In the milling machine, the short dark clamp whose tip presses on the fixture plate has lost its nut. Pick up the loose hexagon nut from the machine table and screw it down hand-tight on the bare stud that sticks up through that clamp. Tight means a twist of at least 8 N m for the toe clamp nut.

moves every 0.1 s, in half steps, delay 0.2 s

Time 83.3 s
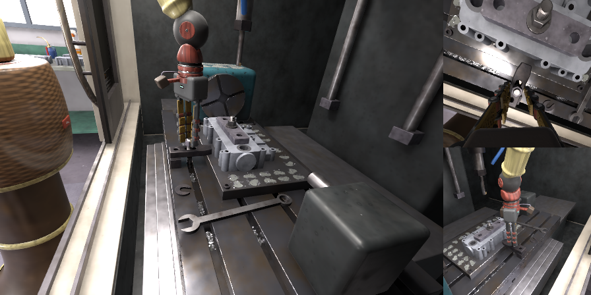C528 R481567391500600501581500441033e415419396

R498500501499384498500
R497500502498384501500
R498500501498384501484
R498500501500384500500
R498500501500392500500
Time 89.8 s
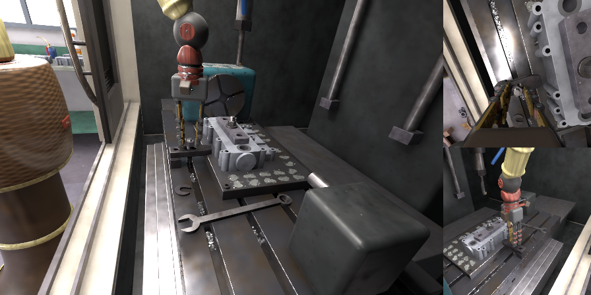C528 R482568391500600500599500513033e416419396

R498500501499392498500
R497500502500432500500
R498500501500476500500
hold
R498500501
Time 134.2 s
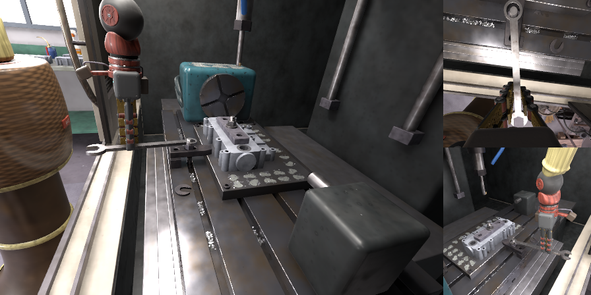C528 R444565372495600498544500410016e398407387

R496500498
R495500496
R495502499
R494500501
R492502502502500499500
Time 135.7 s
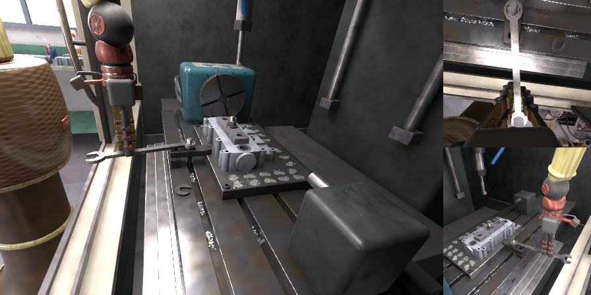C528 R444569372499600500544500410016e398409385

R498502501
R498508501501500497500
R497508506501502497500
R494502510500506500500
R492498514500508500500
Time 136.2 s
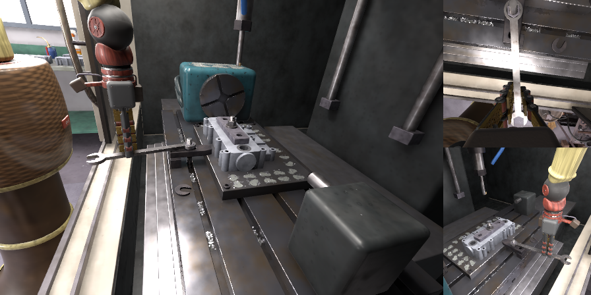C528 R444570372500600500543500410016e399409385

R491500517500510500500
R490500522502508499500
R491500524
R489502525502500499500
R486502529502500499500
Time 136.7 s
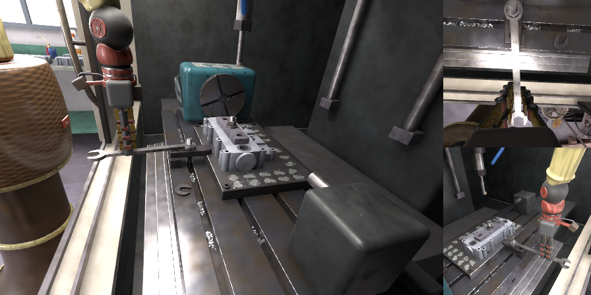C528 R442570375500600500536500407016e398409387

R486502529
R488502528
hold
hold
R487502530505498501500
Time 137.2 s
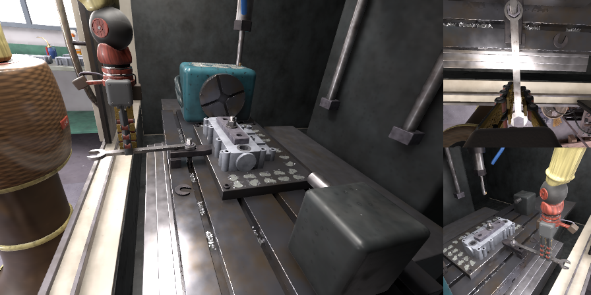C528 R442570376501600498535498406016e398408389

R487502533
R487502533
R485502534
hold
hold
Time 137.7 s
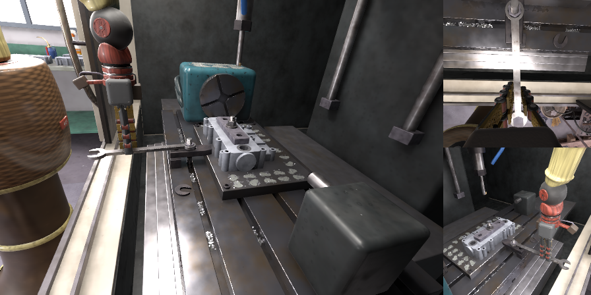C528 R442570376501600496535496407016e398408390

hold
R490502522
R494502513508500502500
R498502504
R501500497508494502500
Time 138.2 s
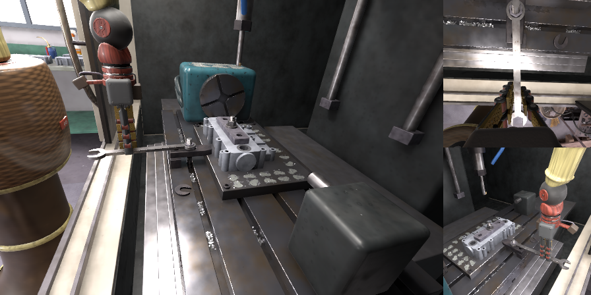C528 R442570376501600497535497406016e398408390

R504500491506490503500
R506500487505488501500
R506500487503488501500
R506500487502490499500
hold
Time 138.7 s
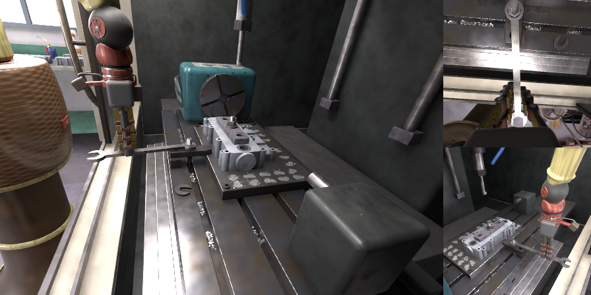C528 R443570374500600500541500409016e399409386

R501500497
R500498500499498498500
R498498501
R498498504
hold
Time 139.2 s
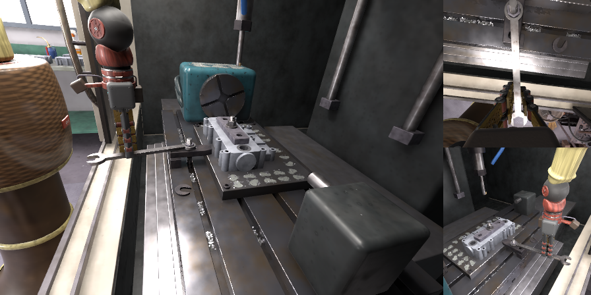C528 R444570372500600500543500410016e399410385

R498498501
R497496499
R497494499
R497490502
R497488502
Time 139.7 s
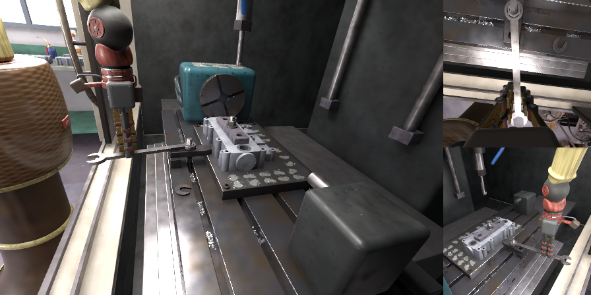C528 R444570372500600500544500410016e398409385

R498484501
R498482501500500500500
R498478501
R498476501
R498472501
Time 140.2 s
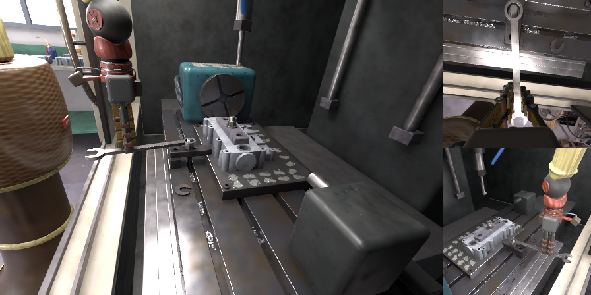C528 R444565372500600500544500410016e396406386

R498474501
R497480502
R497490502
hold
R500498500
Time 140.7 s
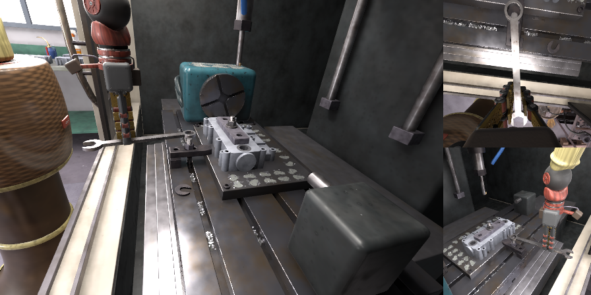C528 R443560372500600500544500410016e393403387

hold
R499498498
R510496490
R525494479
R539494464500502500500
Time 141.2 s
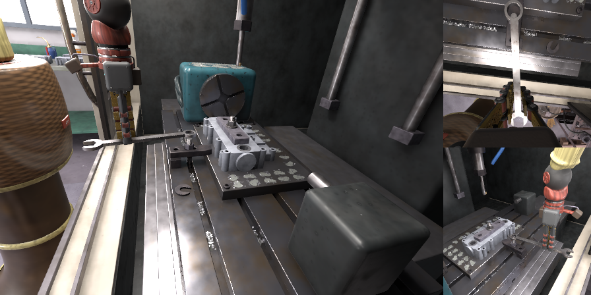C528 R444560372500600500544500410016e393403386

R551494452
R564490443499502498500
R572488436498504497500
R574488432
R577488433501502497500
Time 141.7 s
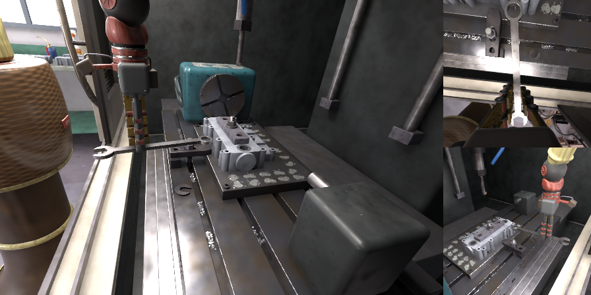C528 R460558357499600500542500409016e400408379

R580494438501504497500
R583500444
R587510455498502497500
R590520467498504497500
R589532482
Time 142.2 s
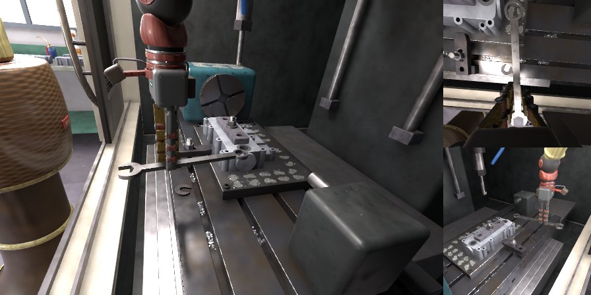C528 R480557342499600501540501408016e408417372

R585540491499502498500
R569548495
R554552497
R537552500
R523550501
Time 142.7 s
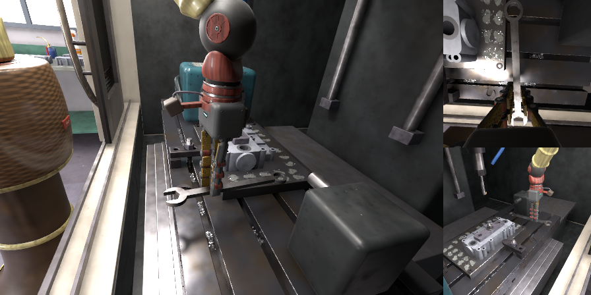C528 R503568337499600501538501407016e423436368

R513546502
R504538502
R499528503
R499520503
R499512503
